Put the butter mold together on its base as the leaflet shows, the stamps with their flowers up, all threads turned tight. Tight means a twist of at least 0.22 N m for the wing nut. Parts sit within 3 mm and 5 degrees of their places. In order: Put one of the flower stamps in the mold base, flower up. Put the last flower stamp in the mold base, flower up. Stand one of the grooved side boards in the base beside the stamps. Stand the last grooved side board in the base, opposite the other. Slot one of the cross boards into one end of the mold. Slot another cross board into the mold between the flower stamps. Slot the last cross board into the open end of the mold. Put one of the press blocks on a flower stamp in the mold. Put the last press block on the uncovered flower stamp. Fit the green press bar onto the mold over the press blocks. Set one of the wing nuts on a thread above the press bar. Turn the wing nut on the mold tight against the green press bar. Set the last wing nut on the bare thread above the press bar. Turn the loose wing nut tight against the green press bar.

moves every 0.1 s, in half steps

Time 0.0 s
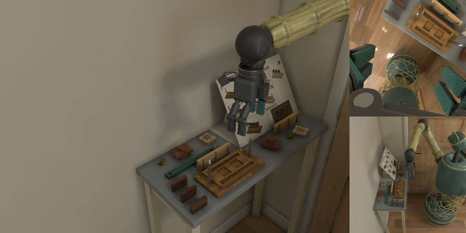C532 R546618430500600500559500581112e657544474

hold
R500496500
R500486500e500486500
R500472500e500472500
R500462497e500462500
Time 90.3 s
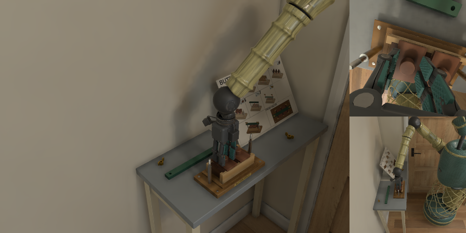C532 R536673460500600501579500562041e618528473

R483460511500472500500
R470466521500456500500
R462482527499440499500e506538559
R456500530499432499500e497554565
R455512531500430500500e491560559
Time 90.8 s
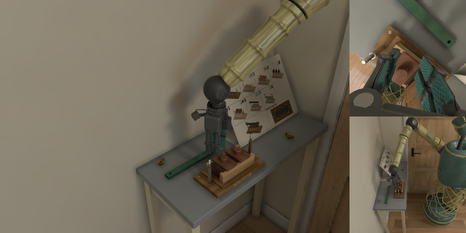C532 R529666465500600500549500587041e620535485

R456520530499432501500
R456524527499432501500
R458528528501432501500
R458534528501432501500e479566535
R459536527499436501500e480568534
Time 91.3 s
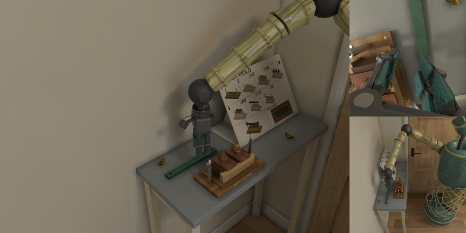C532 R515673474500600500479500598041e615553497

R463540525499440501500e480566528
R469540520501450501500e480560520
R475538514501460501500e483548511
R483532508501474501500e487534507
R493522504501488501500e492518503
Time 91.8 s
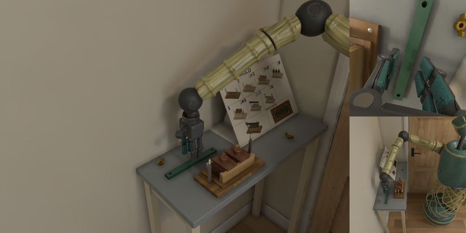C532 R507684480500600499440500580041e611568502

R499514501500496500500
hold
hold
hold
R500510500
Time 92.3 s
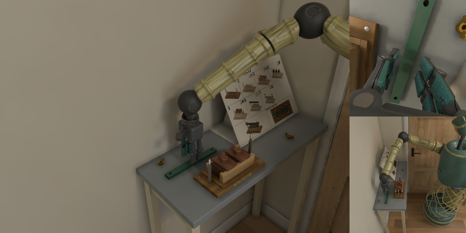C532 R507686480500600499439501579041e610569503

R499522499500500503500
R499530499
R501532499
R501524499
R500514500500500500475
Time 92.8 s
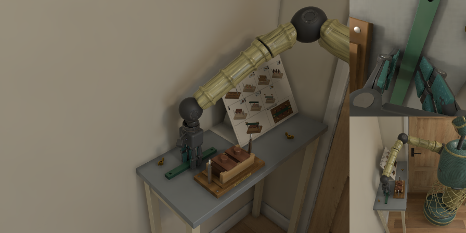C532 R507693480499600499439500579041e608573502

R500506500
hold
hold
R500498500
R500486500
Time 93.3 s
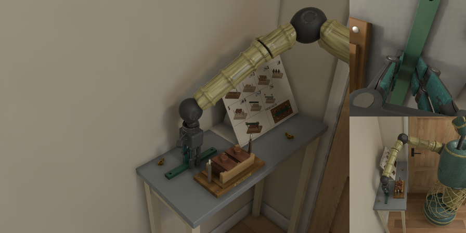C532 R507693480499600499439500579025e608573502

R503470500
R513444496e523468506
R525422489e537450509
R545410480e549432507
R564408473e561424507
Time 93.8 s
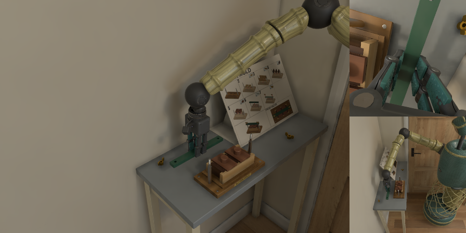C532 R515675477498600499439499579025e616561504

R576416469e568426509
R583424465499498499500e571428509
R588436463e569436507
R586448465e566446504
R574472469e551462503
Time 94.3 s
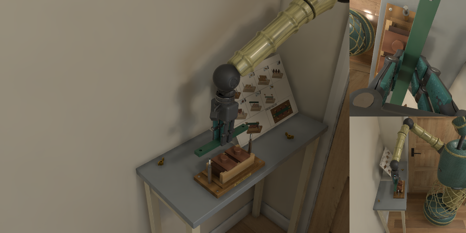C532 R537657468497600499438499578025e635542505

R558494476e533478504
R533510487e513494504
R510518496e497504500
Re493506499
hold
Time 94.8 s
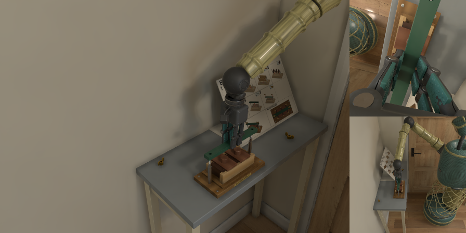C532 R543660466499600499438500579025e639540506

R500498497
hold
hold
R499504499
R497506497501500499500
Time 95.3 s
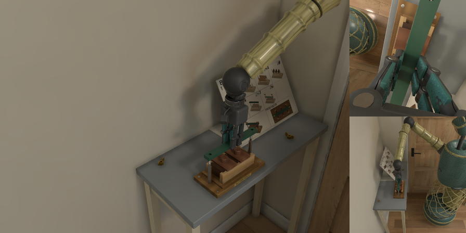C532 R543660465499600499438500579025e639540506

R499508499
R499510499
R500510500
R501508501
R501508499
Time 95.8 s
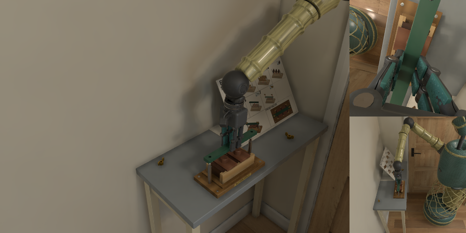C532 R543663465499600500438500579025e637541505

R501508499
R500510500
R500510500
R499510499
R497510497
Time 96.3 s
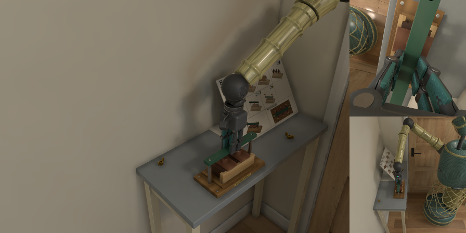C532 R543665465499600499438500579025e635542505

R499508496
R503504497
R506502500
R503502503e504504507
R501504504e501506507
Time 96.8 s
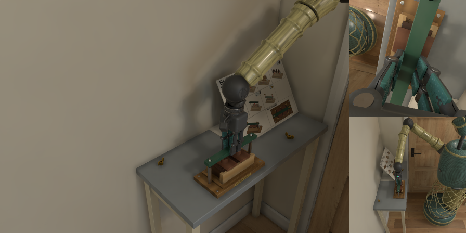C532 R543667465499600499438500578025e635542506

R497504503e497506503
R496506501
R497504497
R499502496501500501500
R501506499
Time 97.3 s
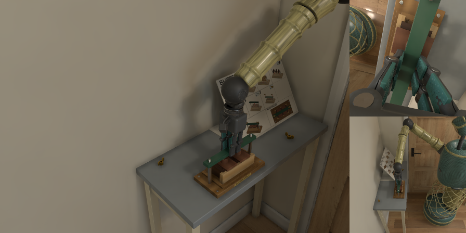C532 R542668465499600500438499578025e634543505

R503510500
R501510501
R500508500
R501508499
R500508497
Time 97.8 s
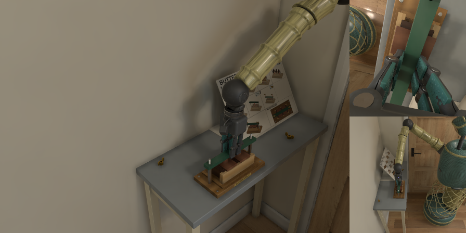C532 R543670465498600500438499578025e634544506

hold
hold
R500500500
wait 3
R499500499500500500510
hold
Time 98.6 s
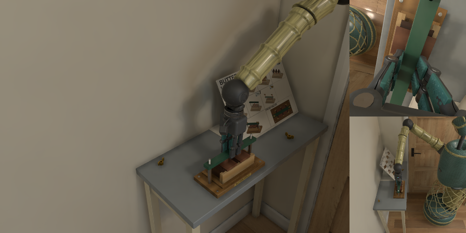C532 R543670465499600500438499578033e634544505

hold
hold
R501496499
R501488499
R507474504500504500500
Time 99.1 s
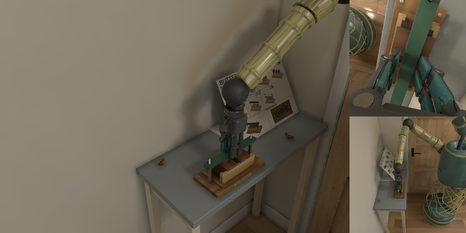C532 R543669465499600500438499578035e634543505

R523460514500514500497
R530458521500518500500
R520476514500512500500
R506494503
hold
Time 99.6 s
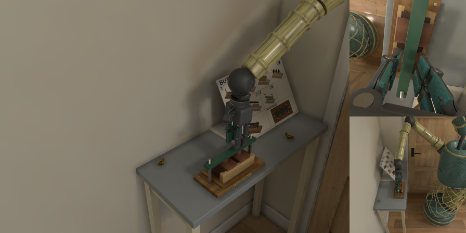C532 R547662468498600500446499584032e641538506

hold
hold
hold
hold
hold
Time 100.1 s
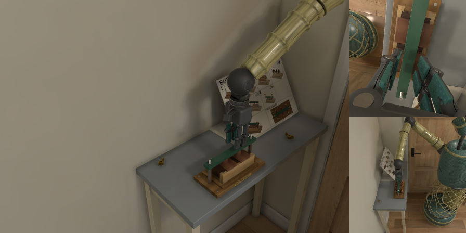C532 R547662468499600500446499584032e641538505

Re494486486
Re487464459
Re483452441
Re482452436
Re482454434
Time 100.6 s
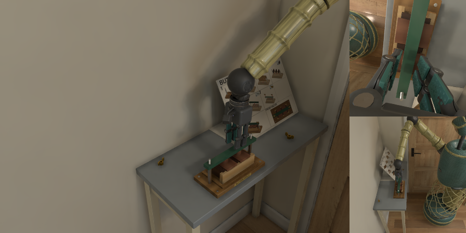C532 R547662468499600500446499584032e638529495

Re482460434
Re480464435
R500498500e480466435
R500498500e480472441
Re489486463
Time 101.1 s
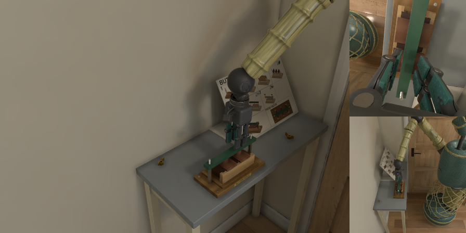C532 R547662468499600500446499584032e633519477

hold
hold
hold
hold
R533492521500520500500
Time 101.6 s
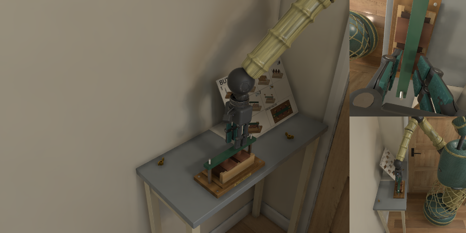C532 R548662469499600500448499585032e632519476

R565484545500542500500
R581484555500550500500
R579492554499548499500
R575500552499548499500
R575502555501548499500
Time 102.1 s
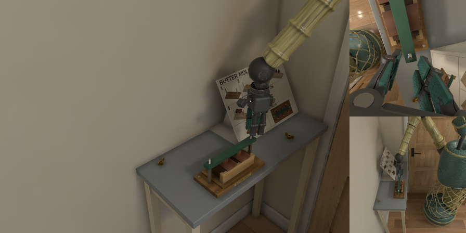C532 R569660484499600499491500600032e645511474

R578504555501550499500
R578506552501550499500
R575512552501548499500
R575516552501548499500
R576520554500548497500
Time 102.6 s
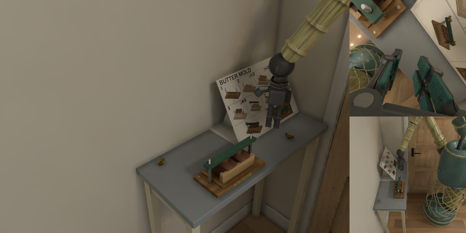C532 R588663497499600500533500594032e653506473

R575522552500546500500
R573528551500546500500
R572536550501546499500
R565544545501542499500
R557550540501536499500
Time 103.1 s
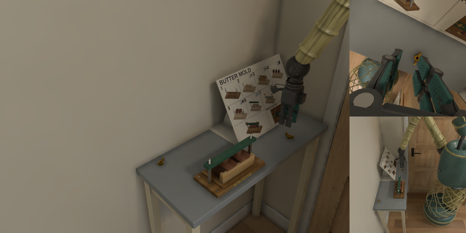C532 R609673512499600500572501569032e655508478

R544554530501526499500
R527552518501516499500
R511540508501508499500
R501524501
R500510497
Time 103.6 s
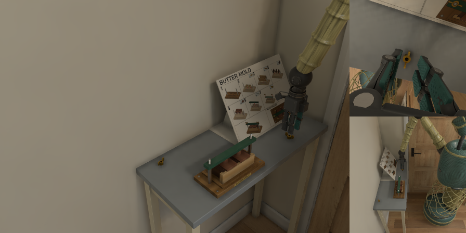C532 R614684516500600501579500561032e649515484

hold
hold
hold
R497508500
R497516500
R499528499
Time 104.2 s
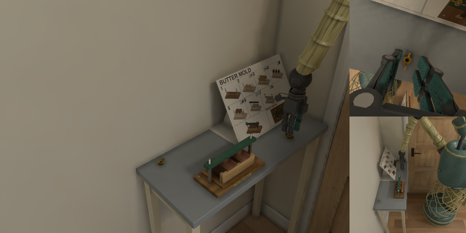C532 R614685516500600501579500561032e648516485

R499534499
R499534499
R500528500
R500518500
R501510499499500501475
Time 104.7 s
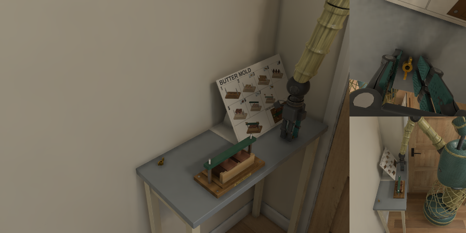C532 R614693516500600501579500561032e642522489

hold
R500500500500500500500
hold
R499498499
R499486499
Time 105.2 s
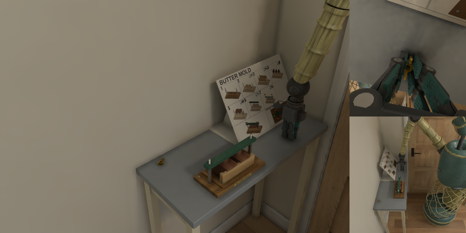C532 R614694516500600500579500561013e643522490

R497468497
R484442487
R466422475e528450449
R443414460
R428418450
